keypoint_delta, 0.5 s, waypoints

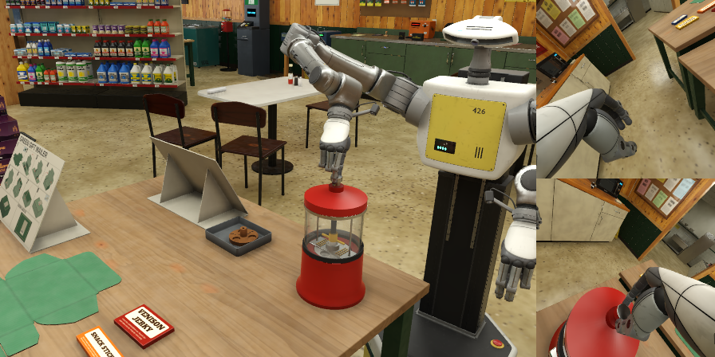R 179 441 1122, 0 100 -1, -38 0 -93, 13, tips 15 29 134, 16 71 135, 7 47 77, -11 44 69. L 512 590 833, 0 100 0, 50 0 87, 30, tips 15 -27 134, 25 -73 135, 7 -74 135, -11 -44 71. Base. Camera 794, 0 37 93, 100 0 0

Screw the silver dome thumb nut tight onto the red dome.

R501500499508500476495500526t501516496i502484495m500500494r500501494 L500500500502500504498500496t500501499i501501500m500500500r500500500
